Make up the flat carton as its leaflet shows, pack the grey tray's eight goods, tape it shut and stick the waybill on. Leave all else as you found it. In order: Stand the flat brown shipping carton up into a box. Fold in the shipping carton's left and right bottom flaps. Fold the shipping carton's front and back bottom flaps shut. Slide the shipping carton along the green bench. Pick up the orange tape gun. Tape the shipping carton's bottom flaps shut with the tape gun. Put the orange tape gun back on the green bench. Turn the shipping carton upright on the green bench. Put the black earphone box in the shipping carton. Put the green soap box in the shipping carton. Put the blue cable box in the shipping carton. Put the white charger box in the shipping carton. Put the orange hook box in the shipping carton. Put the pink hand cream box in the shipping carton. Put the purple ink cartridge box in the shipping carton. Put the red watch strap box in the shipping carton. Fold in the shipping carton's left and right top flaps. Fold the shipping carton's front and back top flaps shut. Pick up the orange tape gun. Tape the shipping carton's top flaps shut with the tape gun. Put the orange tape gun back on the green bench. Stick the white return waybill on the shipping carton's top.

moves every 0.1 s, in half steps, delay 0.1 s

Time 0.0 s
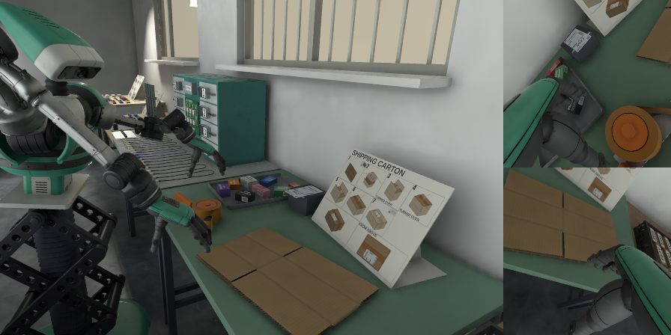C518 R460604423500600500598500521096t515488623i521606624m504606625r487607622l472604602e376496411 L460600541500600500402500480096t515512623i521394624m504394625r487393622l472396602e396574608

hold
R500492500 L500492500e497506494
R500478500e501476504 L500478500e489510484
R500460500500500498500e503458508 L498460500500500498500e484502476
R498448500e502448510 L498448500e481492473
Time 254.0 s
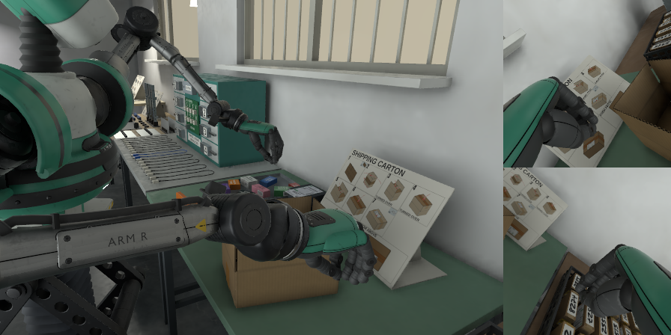C518 R530570352536591522578458547000t513543623i522550625m503551626r487551622l473553609e426524281 L517569486540591486415542530000t514459624i521449626m504450626r488449622l472447609e417481519

hold
hold
hold
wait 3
L499500496498502501500
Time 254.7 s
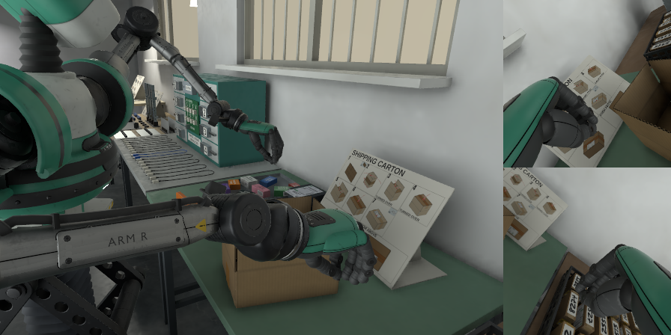C518 R530570352536591522578458547000t513543623i522550625m503551626r487551622l473553609e426524281 L517569486540591486415542530000t514459624i521449625m504450626r488449622l472447609e417481519

L496502491497504502500e491516514
L492502486497506502500e485526523
R500498500 L490502483497508502500e480536530
L490502480495510504500
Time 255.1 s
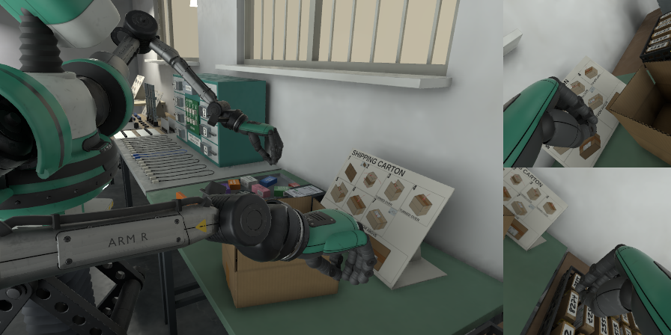C518 R530570352536591522578458547000t513543623i522550625m503551626r487551622l473553609e426524281 L516570484538591484415542532000t514459624i521449625m504450626r488449622l472447609e416484522

L489504478495512504500
L492500479496512501500
L491500482497512500500
L493498483499510498500e468594534
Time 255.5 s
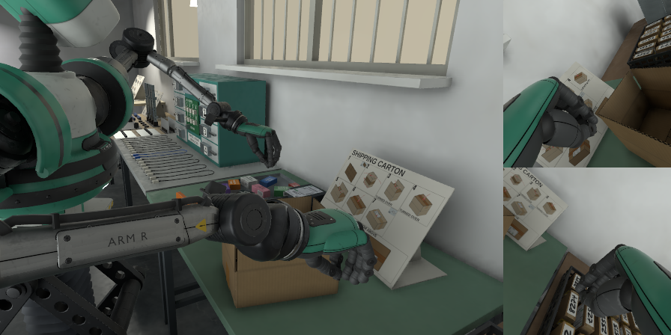C518 R530570352536591522578458547000t513543623i522550625m503551626r487551622l473553609e426524281 L513571480535591478417541537000t514459624i521449625m504450626r488449622l472447609e410496530

L496496488500508500500t501497499e467600529
L501494494502504499500e471606521
L503494500502502496500e477610512
L506496505504498495500e478610504
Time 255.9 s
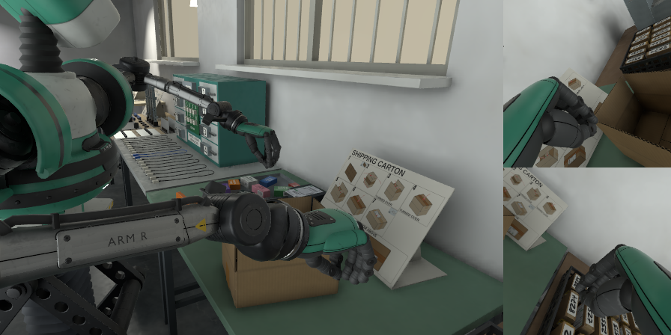C518 R530570352536591522578458547000t513543623i522550625m503551626r487551622l473553609e426524281 L513570477534591476419541542000t514459624i521449625m504450626r488449622l472447609e404517536

L510496513505494496500e484606495
L509498518503490498500e492596486
L510496520503490498500e494588482
L508498521503488498500e496580478
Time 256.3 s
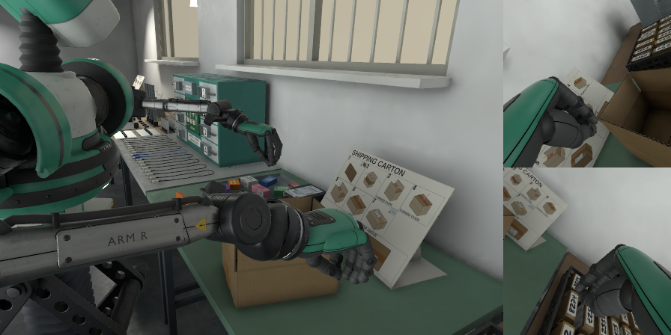C518 R530570352536591522578458547000t513543623i522550625m503551626r487551622l473553609e426524281 L514569480538590480419543540000t514459624i521449625m504450626r488449622l472447609e401539535

L507500520502488499500e499572476
L506500518501488502500e505558476
L505500516501490502500e503546480
L503500510500492500500e501532484
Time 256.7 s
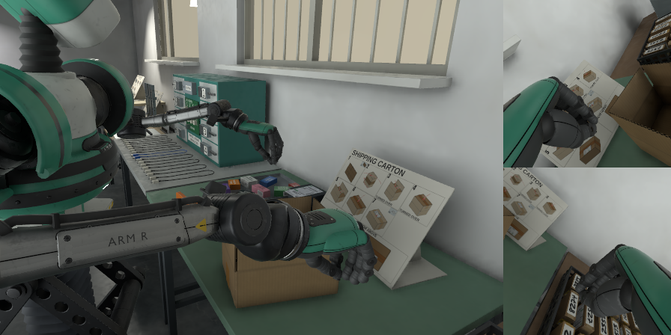C518 R530570352536591522578458547000t513543623i522550625m503551626r487551622l473553609e426524281 L516569484540591484416543533000t514459624i521449625m504450626r488449622l472447609e400555530

L502502506e500518490
Le502506496
hold
hold
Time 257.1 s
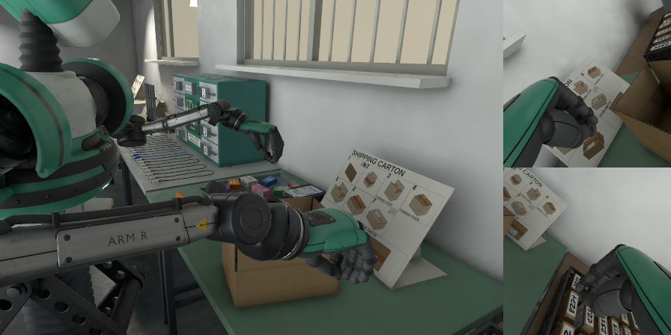C518 R530570352536591522578458547000t513543623i522550625m503551626r487551622l473553609e426524281 L517569486540590486415543530000t514459624i521449625m504450626r488449622l472447609e401559527

hold
L490516537498484507500t501499499i500501500m500499500r499498500l500499501
L481532576496468515500t501511501i501487502m499487501r499486502l498487503
L478540591494462519500t500528501i501468502m499475501r499475502l498474502
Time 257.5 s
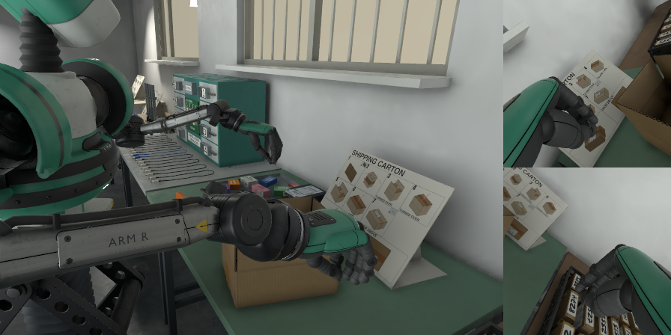C518 R530570352536591522578458547000t513543623i522550625m503551626r487551622l473553609e426524281 L515572491538592488411540523000t514460624i521449626m504449626r487448622l472445610e399560527

L479540590494460519500t501534501i500465500m500467500r500466500l501473500
L479540590494460519500t501525499i499477498r501476498l502477497
L482540590494460519500i499490498m500486499r501487498
L482542590494460519500i500496499m500494499l501493498
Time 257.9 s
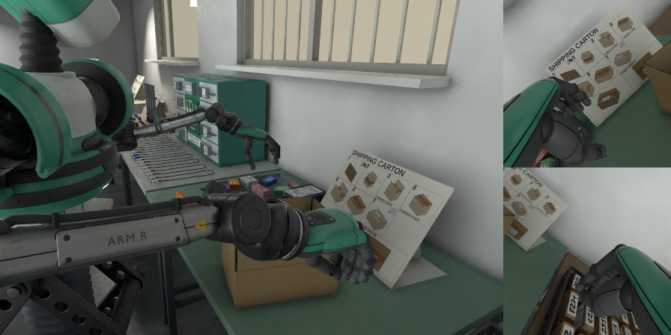C518 R530570352536591522578458547000t513543623i522550625m503551626r487551622l473553609e426524281 L511580511528596493404527494064t515493625i521413626m504415626r487413622l472413610e393562525

L481542591494460519500r500498500
L481542591494460519500
L481540591494460519500
L482540590494460519500
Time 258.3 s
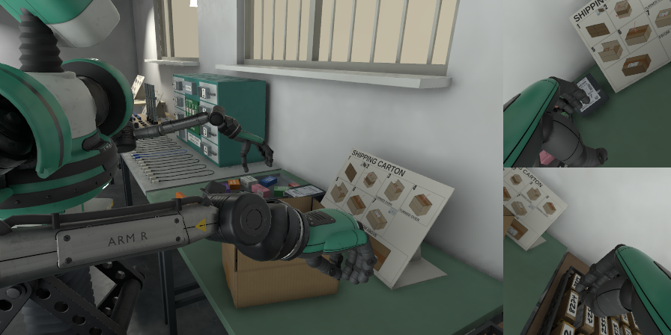C518 R530570352536591522578458547000t513543623i522550625m503551626r487551622l473553609e426524281 L506590531516598494407513465070t515496624i521411626m504411625r488410622l472409609e392563525

L481540589494460519500
L481542589494460519500
L482542590494460519500
L482542590496462518500
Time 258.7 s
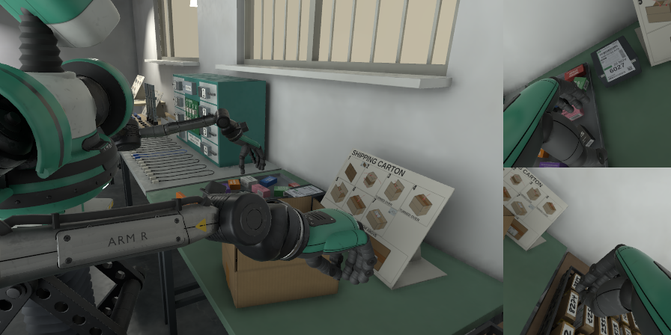C518 R530570352536591522578458547000t513543623i522550625m503551626r487551622l473553609e426524281 L501599550504600492421498439070t515496624i521411626m504411625r488410622l472409609e395562526

L481540591496462518500
L481540591494460519500
L485538583496464518500
Rt501502500 L491524552498478511500
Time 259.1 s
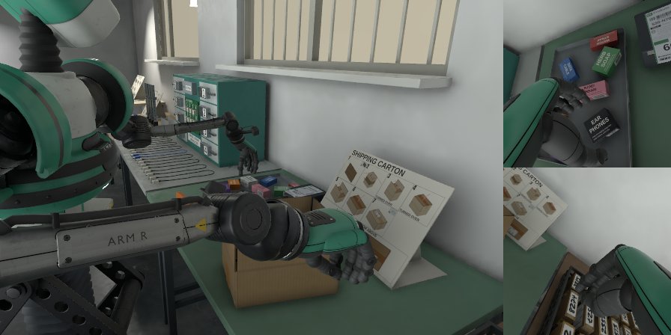C518 R530570352536591522578458547000t513543623i522550625m503551626r487551622l473553609e426524281 L497608570494599486443485419070t515496624i521411626m504411625r488410622l472409609e404560527

hold
hold
L499498498
L500506500
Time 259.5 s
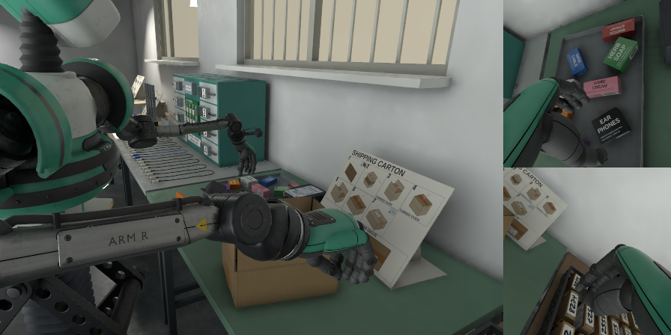C518 R530570352536591522578458547000t513543623i522550625m503551626r487551622l473553609e426524281 L496610574491599485449483416070t515496624i521411626m504411625r488410622l472409609e409560527

L506546501
L507588500
L507594500
L504582499
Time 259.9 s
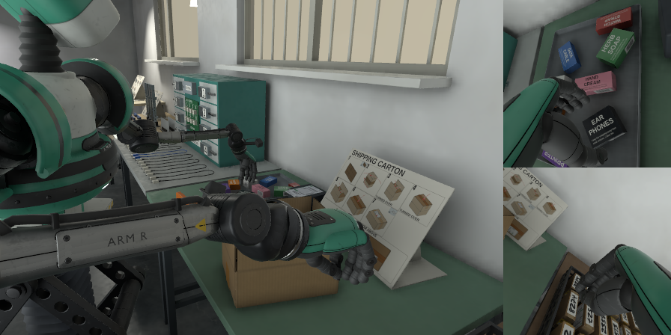C518 R530570352536591522578458547000t513543623i522550625m503551626r487551622l473553609e426524281 L497622574491598485449483416070t515496624i521411626m504411625r488410622l472409609e411563525

L503568498502502499500
L500556497
L500530500
hold
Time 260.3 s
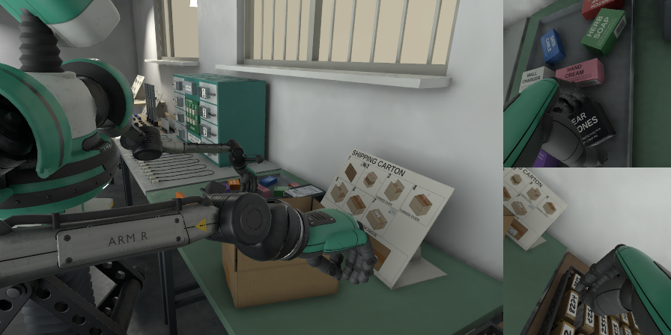C518 R530570352536591522578458547000t513543623i522550625m503551626r487551622l473553609e426524281 L497635574491599486448483416070t515496624i521411626m504411625r488410622l472409609e414568521

L499504498
hold
Rt501501499 Lt500496500i500502500m500503500r500502500l500503501
Lt500490500i500508500m500508500r500508500l500508501
Lt500488500i500511500m500512500r500511500l500512500
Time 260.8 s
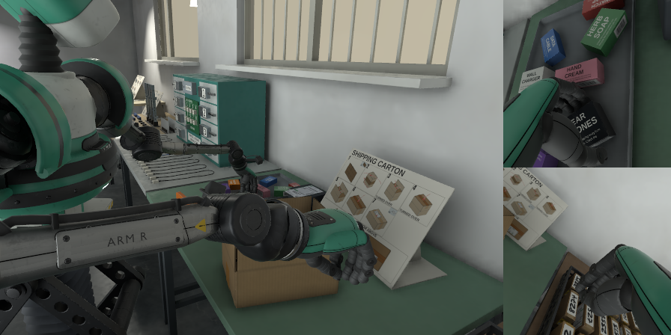C518 R530570352536591522578458547000t513543623i522550625m503551626r487551622l473553609e426524281 L497635574492599486448484416066t515493624i521412625m504412625r488411622l472411609e414568521

Lt500495500i500511500m500505500r500510500l500506500
Lt500501500i500505500r500505500l500503499
Lt500497500i500501500m500501500r500504500l500502500
Lt500488499i500503500m500503500r500501500
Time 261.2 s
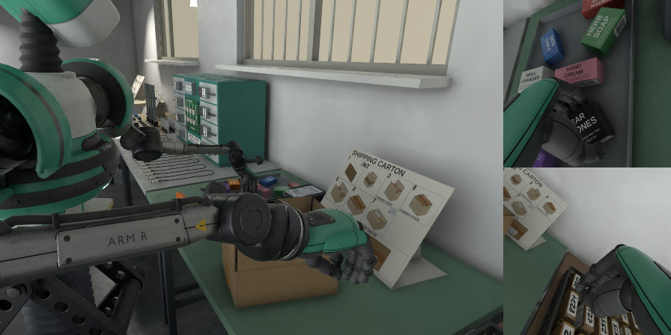C518 R530570352536591522578458547000t513543622i522550625m503551626r487551622l473553609e426524281 L497636574492599486448484416054t515489624i521421626m504419625r488422622l473421609e414568521

Lt501481497i500506499m500504499r500502499
Li500507499m500504499
Lt500482498i500510499m500506499l500503500
Lm500507499
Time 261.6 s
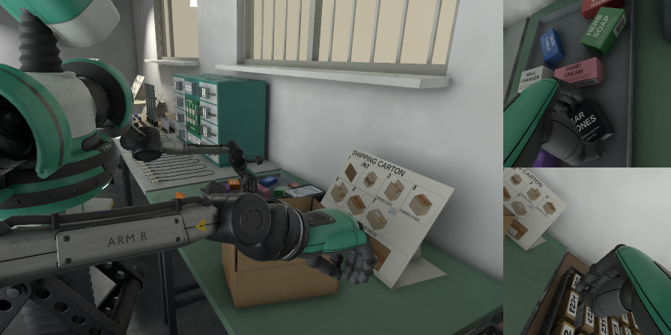C518 R530570352536591522578458547000t513543622i522550625m503551626r487551622l473553609e426524281 L497636574492599486448484416050t516485624i521420625m504420625r487421622l473422609e414568521

hold
Lt499482497
hold
L500494500
L500462500
L500424500
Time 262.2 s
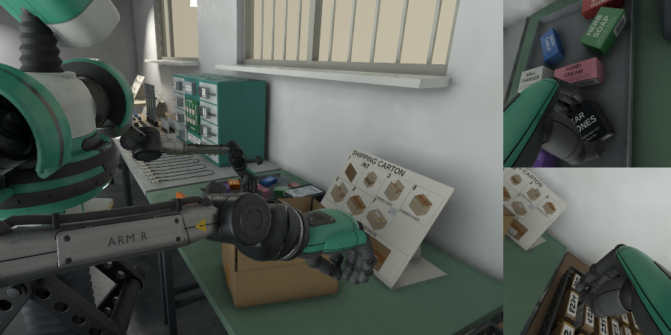C518 R530570352536591522578458547000t513543622i522550625m503551626r487551622l473553609e426524281 L497635574491599486448483416050t516485624i521420625m504421625r487422621l472424609e414568521

L503408488501510502500e477466527
L506416468500524503500
L513432440499542506500
L520448416500556507500
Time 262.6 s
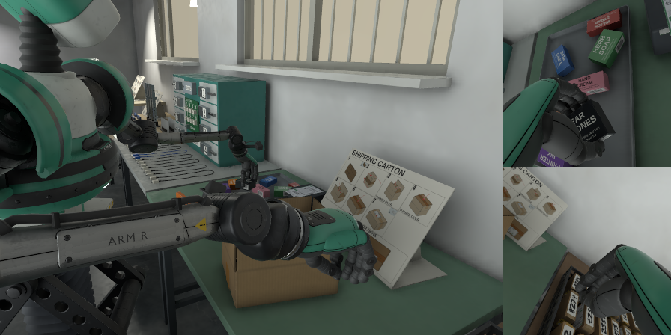C518 R530570352536591522578458547000t513543622i522550625m503551626r487551622l473553609e426524281 L498619571489599487442483420050t516485624i521420626m504421625r487422621l472424609e409563525

L525456402500560507500
L525454399501558504500
L524454398501556504500
L524454398499554506500
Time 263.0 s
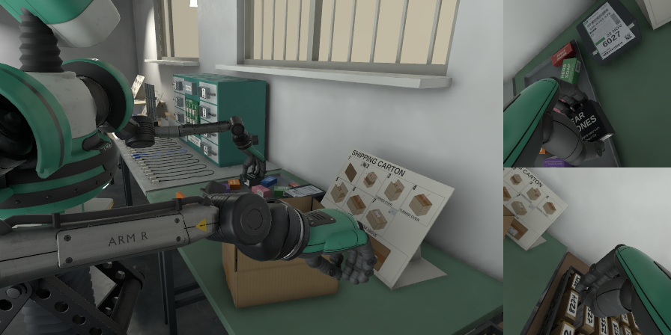C518 R530570352536591522578458547000t513543622i522550625m503551626r487551622l473553609e426524281 L502609551481598495415481450050t516485624i521420626m504421625r487422621l472424609e407560527

L527454398499552506500
L527456398499552506500
L527456398499550506500
L527456398501550504500
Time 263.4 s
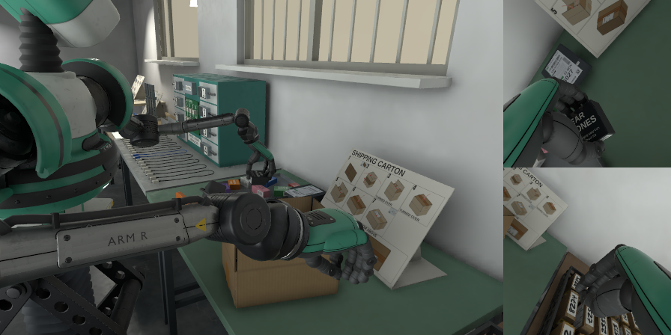C518 R530570352536591522578458547000t513543622i522550625m503551626r487551622l473553609e426524281 L507600530476597504404477486050t516485624i521420626m504421625r487422621l472424609e412559527

L527458395501550504500
L526460397501550504500
L526462397500550507500
L527466398500550507500
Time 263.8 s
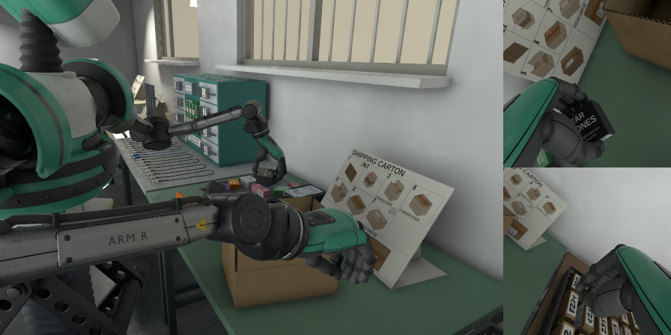C518 R530570352536591522578458547000t513543622i522550625m503551626r487551622l473553609e426524281 L513591508476596514406473522050t516485624i521420626m504421625r487422621l472424609e424560523

L528468397501552504500
L529470394501554504500
L529474394500556507500
L529480394502560509500
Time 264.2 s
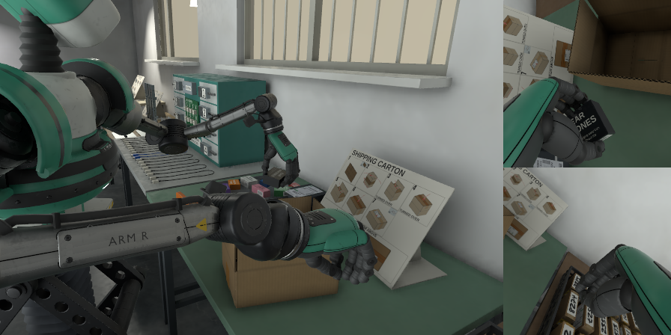C518 R530570352536591522578458547000t513543622i522550625m503551626r487551622l473553609e426524281 L519584486479595525423468555050t516485624i521420626m504421625r487422621l472424609e440561515

L528488397500562507500
L527498403500562507500
L524518418500558507500
L519542439501550504500t498482497m501506499
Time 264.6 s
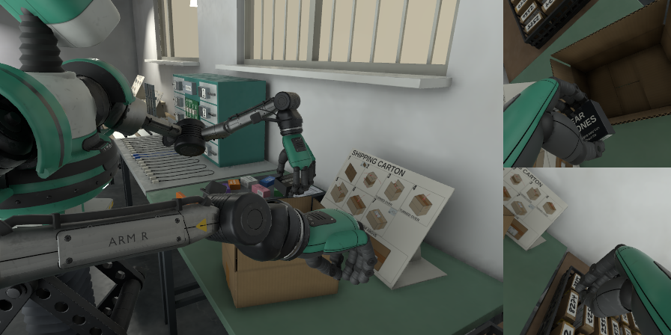C518 R530570352536591522578458547000t513543622i522550625m503551626r487551622l473553609e426524281 L526582464486593534458463583050t516485624i521420626m504421625r487422621l472424609e455558501

L513572473500530503500
L506596501
L502608513
L501608514
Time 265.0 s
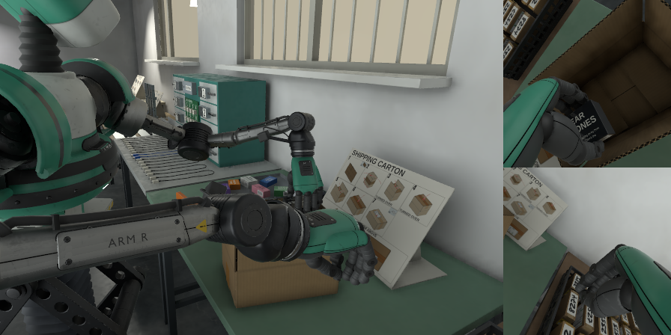C518 R530570352536591522578458547000t513543622i522550625m503551626r487551622l473553609e426524281 L529596457491592537480462590050t515485624i521421626m504421625r487421621l472424609e458560494

L502606509
L501602504
L500592500
L500580500
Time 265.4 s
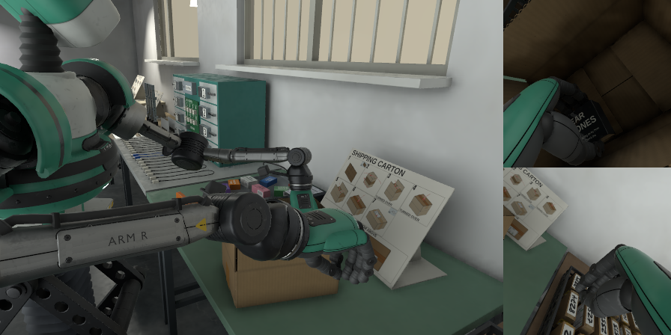C518 R530570352536591522578458547000t513543622i522550625m503551626r487551622l473553609e426524281 L530619459491592537480462590050t515485624i521421626m504421625r487421621l472424609e455567492

L498560501
L500540500
L500520500
Rt501502500
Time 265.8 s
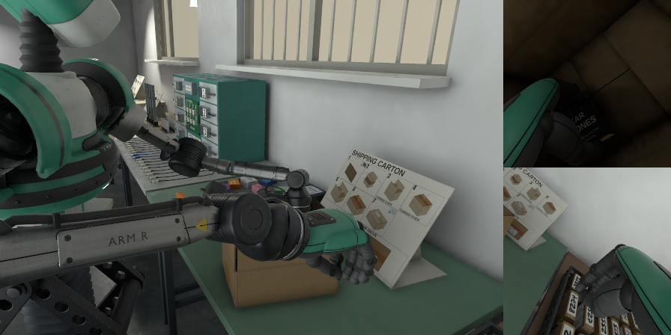C518 R530570352536591522578458547000t513543622i522550625m503551626r487551622l473553609e426524281 L530633459491592537480462590050t515485624i521421626m504421625r487421621l472424609e454570489

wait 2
L500500500t500491499i500505500m500503500r500501500
Lt500501500i500501500m500501500r500501500l500501500
Li500499500m500499500r500499500l500499500
Lt500501500i500498500m500498500r500498500l500498500
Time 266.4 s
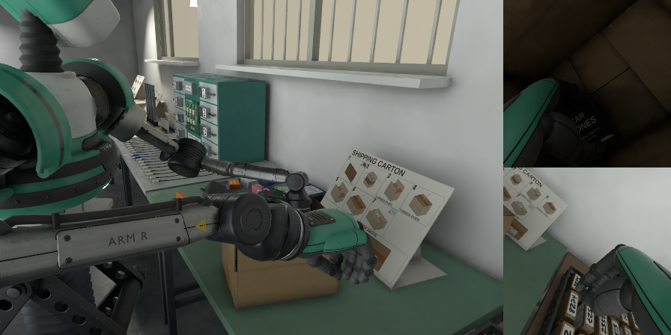C518 R530570352536591522578458547000t513543623i522550625m503551626r487551622l473553609e426524281 L530634459492593537480462590051t515487624i521421626m504421625r487421621l473424609e454570488

Li500497500m500497500r500497500l500497500
Lt500501500i500496500m500497500r500496500l500496500
Lt500502500i500494500
Lt500503500i500494500m500498500r500498500l500498500
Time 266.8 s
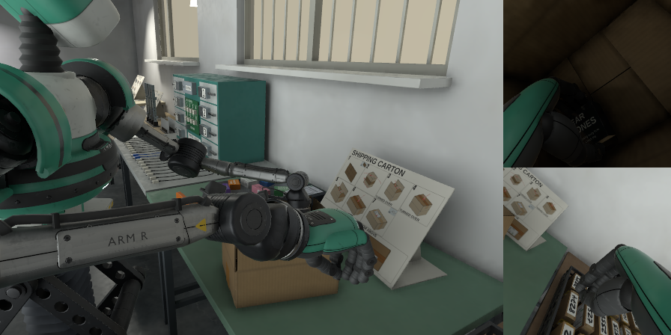C518 R530570352536591522578458547000t513543623i522550625m503551626r487551622l473553609e426524281 L530634459492593537480462590055t515489624i521420625m504418625r487418621l473421609e454570488

Lt500502500i500493500m500498500
Li500493500m500499500
Lt500499500i500493500
Li500493500
R500496500 L499478498
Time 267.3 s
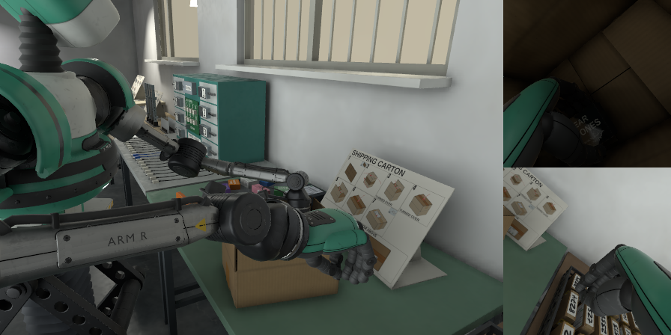C518 R530570352536591522578458547000t513543623i522550625m503551626r487551622l473553609e426524281 L530634459492593537480462590060t515491624i521417625m504416625r487417621l473419609e454570489

R500488500 L499434498i500493500
R500482500 L501398502i500501500r500499500l500496500
R500478500 L498388501i500504500
R500478500 L498388497i500505500l500496500
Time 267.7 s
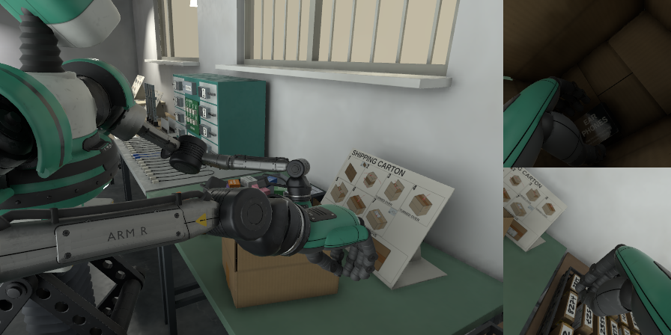C518 R530568352536591522578458547000t513543623i522550625m503551626r487551622l473553609e426523281 L530621459492593537480462590062t515491624i521411626m504416625r487416621l473418609e454568492

R500480500 L498388491
R499482498t500501499 L499388488
R499482498 L498390487e525460504
R500480500 L495400496496494498500
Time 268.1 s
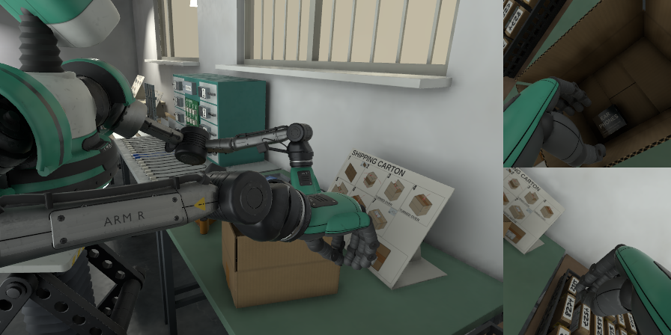C518 R530564352536591522578458547000t513543623i522550625m503551626r487551622l473553609e426522281 L529597457492593537479462590059t515490624i521416626m504416625r487416621l473414609e457562494

R500478503t501501500 L489418516488482491500
R500478503 L485436531482474486500
R498480501 L486450538481472484500
R498480501 L486456538481472484500
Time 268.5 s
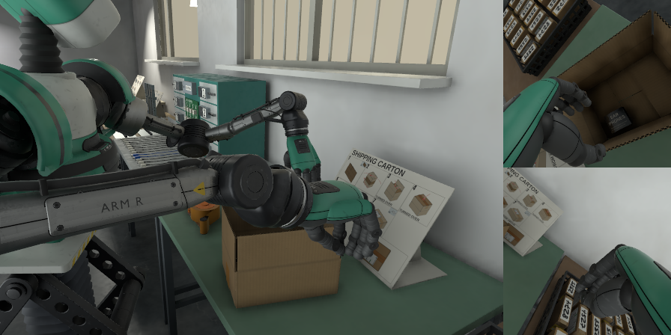C518 R530560352536591522578458547000t513543623i522550625m503550626r487551622l473553609e425522281 L527579459495596529467471590059t515490624i521416626m504416625r487416621l473414609e456558500

R500480500 L486458535481470484500
R500482500 L485458533481472484500
R500480500 L486458535483472483500
R500480500 L485458536483472483500
